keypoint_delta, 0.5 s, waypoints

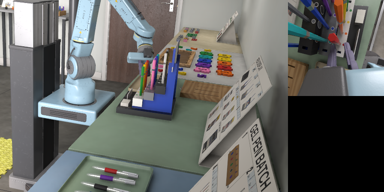R 48 373 1429, 13 73 -67, -98 0 -20, 19. Base. Camera 494, 3 31 95, 100 -9 0

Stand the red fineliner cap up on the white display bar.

R458433542496522527496523527 B500500500
